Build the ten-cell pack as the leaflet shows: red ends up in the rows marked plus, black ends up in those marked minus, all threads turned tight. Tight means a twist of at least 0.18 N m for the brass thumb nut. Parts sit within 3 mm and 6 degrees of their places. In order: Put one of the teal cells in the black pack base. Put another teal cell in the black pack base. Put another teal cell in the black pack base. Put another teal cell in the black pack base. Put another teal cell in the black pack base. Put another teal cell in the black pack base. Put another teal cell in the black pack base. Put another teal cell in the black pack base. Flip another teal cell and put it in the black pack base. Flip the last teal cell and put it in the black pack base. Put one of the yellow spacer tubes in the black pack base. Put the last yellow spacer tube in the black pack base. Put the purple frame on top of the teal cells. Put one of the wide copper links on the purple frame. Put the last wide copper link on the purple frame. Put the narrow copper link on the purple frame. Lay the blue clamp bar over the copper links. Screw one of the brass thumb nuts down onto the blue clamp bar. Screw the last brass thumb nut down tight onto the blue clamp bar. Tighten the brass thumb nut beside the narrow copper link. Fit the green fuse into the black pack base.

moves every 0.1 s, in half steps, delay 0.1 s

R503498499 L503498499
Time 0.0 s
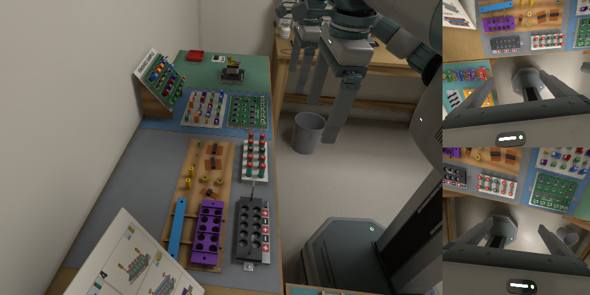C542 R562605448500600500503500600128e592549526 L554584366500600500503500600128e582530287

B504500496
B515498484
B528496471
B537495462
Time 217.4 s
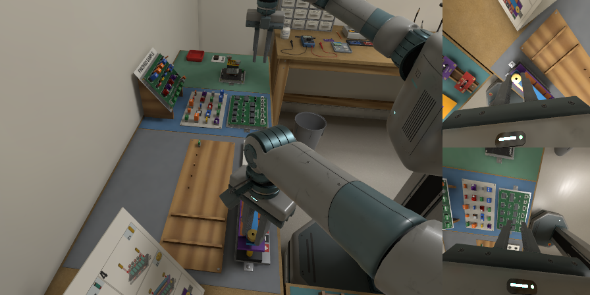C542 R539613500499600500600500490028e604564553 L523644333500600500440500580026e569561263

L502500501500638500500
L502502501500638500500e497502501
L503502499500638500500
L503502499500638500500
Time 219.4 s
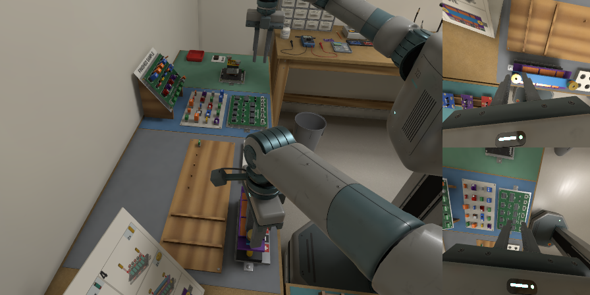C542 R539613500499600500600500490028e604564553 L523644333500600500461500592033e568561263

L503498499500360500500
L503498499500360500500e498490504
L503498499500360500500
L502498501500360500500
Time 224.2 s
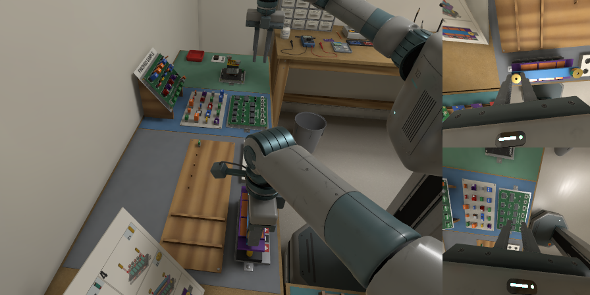C542 R539613500499600500600501490028e604564553 L523644333500600500523500597024e568566262

L500496500500634500500
L502496501500598500500
hold
hold
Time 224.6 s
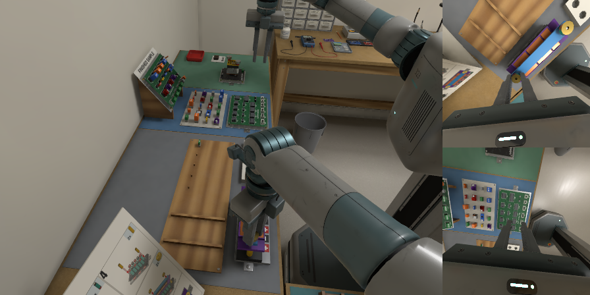C542 R539613500499600500600500490028e604564553 L523644333500600500574500568024e568567262

hold
hold
hold
L500496500500458500510
L500496500500414500509e499492502
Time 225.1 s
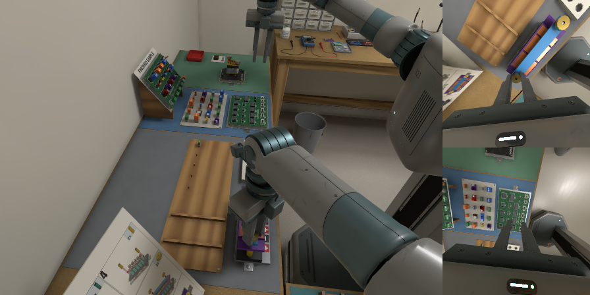C542 R539613500499600500600500490028e604564553 L523644333500600500575500566024e568567262

L502496501500378500500
L503498499500364500500
L503498499500360500500
L503498499500360500500e500492500
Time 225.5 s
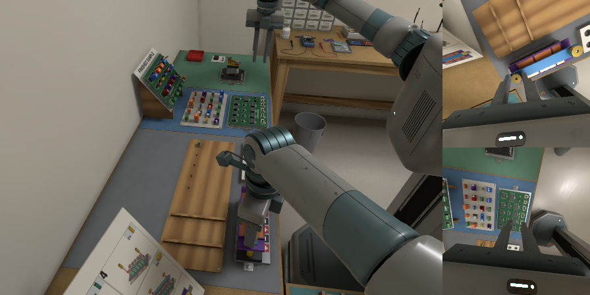C542 R539613500499600500600500490028e604564553 L523644333500600500530500595033e568566262

L503498499500360500500
L502498501500360500500
L502500501500360500500e496496503
L502500501500360500500
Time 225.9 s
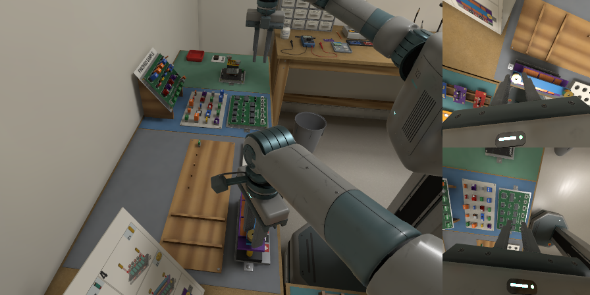C542 R539613500499600500600500490028e604564553 L523644333500600500454500589033e568565262

L503500499500360500500e498490504
L503498499500360500500
L503498499499360502500
L502496501499360502500
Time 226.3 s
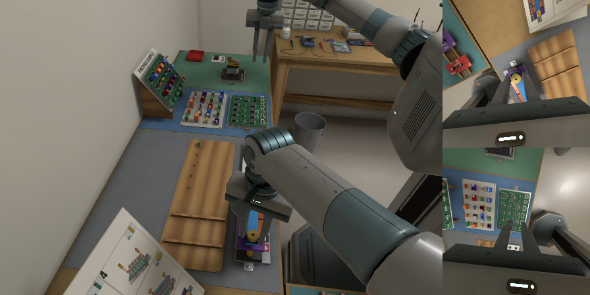C542 R539613500500600500600500490028e604564553 L523644333500600500405500530033e568564262

L502498501500360500500e499490502
L502498501500360500500
L503498499500360500500
L503498499500360500500
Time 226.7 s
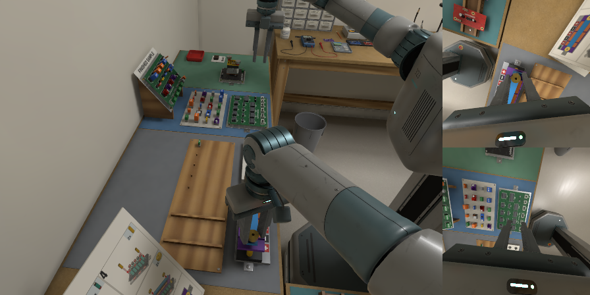C542 R539613500499600500600500490028e604564553 L523644333500600500411500454033e568563262

L503498499499358502500e498492504
L502498501499358502500
L502498501500360500500
L502498501500360500500e498488504
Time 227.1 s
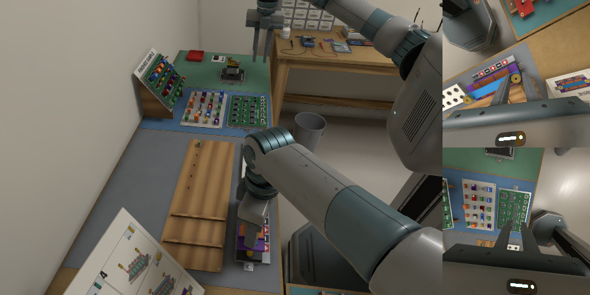C542 R539613500499600500600500490028e604564553 L523644333500600500470500405033e568562263

L503498499500360500500
L503498499500360500500
L503498499500360500500
L502498501500360500500e497492505
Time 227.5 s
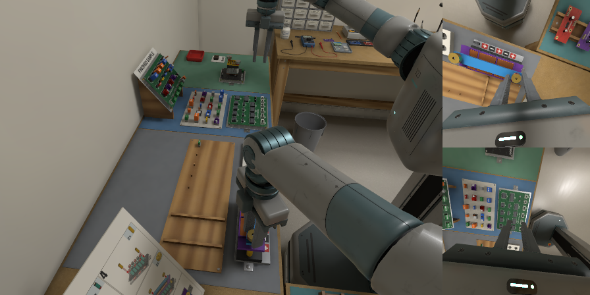C542 R539613500499600500600500490028e604564553 L523644333501600500555500416033e568561263

L502498501500360500500
L502498501500366500500
L503498499500402500500
hold
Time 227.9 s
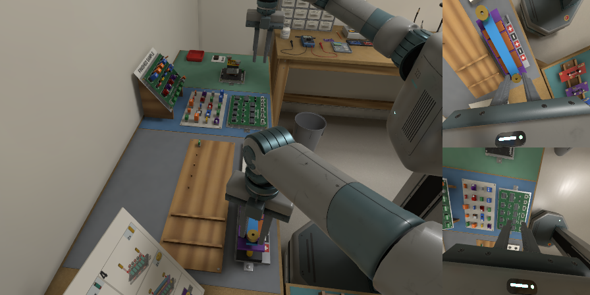C542 R539613500499600500600500490028e604564553 L523644333500600500597500477033e569560263

hold
hold
L502498501
hold
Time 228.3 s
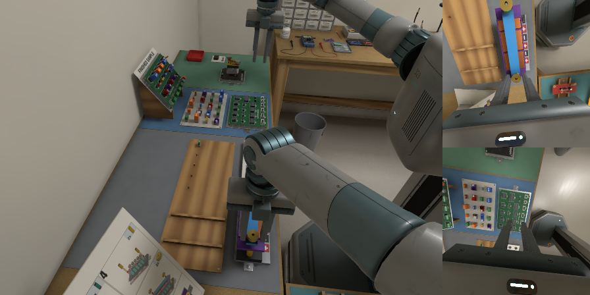C542 R539613500499600500600500490028e604564553 L523644333500600500600500493033e569560263

L502498501500524500481e494494506
L502498501500564500500
L502498501499604502500
L500498500499628502500e494508503
L500498500499636502500
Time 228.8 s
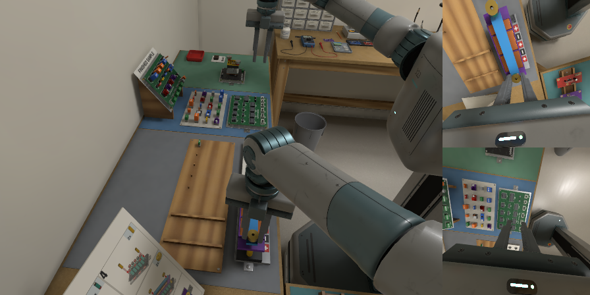C542 R539613500499600500600501490028e604564553 L523644333500600500594500466024e568560263

L500498500499640502500e496504503
L500498500499640502500
L500498500499640502500
L500498500502640501500e497506501
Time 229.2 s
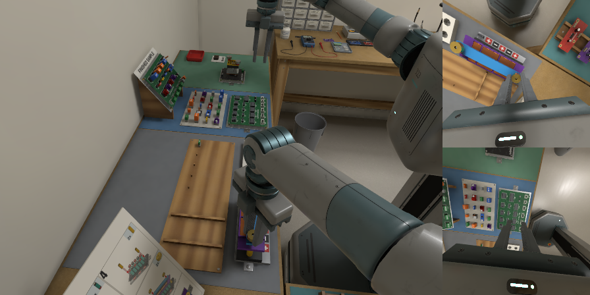C542 R539613500499600500600500490028e604564553 L523644333500600500544500410024e568561263

L500498500502640501500
L500498500502640501500
L500498500502640501500e497508501
L500498500502642501500
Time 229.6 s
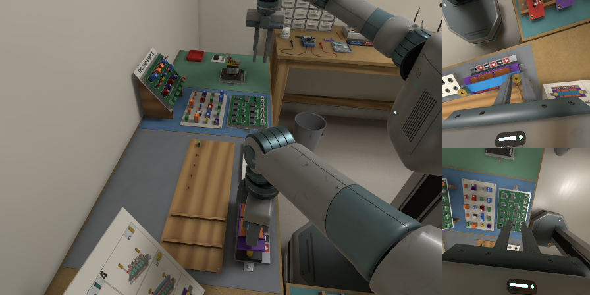C542 R539613500499600500600501490028e604564553 L523644333500600500468500405024e568562263

L500498500502642501500
L500498500502640501500e496508503
L502498501502640501500
L502498501500640500500e497504501
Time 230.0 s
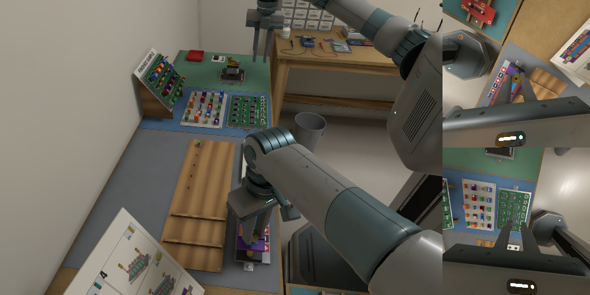C542 R539613500499600500600500490028e604564553 L523644333500600500406500465024e568564262

L502498501500640500500
L502498501500640500500e496504503
L502498501500640500500
L502500501500640500500e496502503
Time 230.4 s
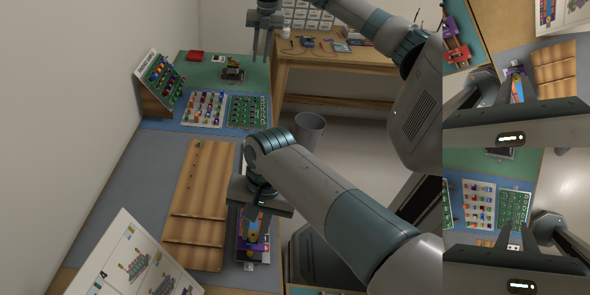C542 R539613500499600500600500490028e604564553 L523644333500600500409500541024e568565262

L502500501500640500500
L502500501500640500500
L502500501500642500500e496502503
L502500501500642500500
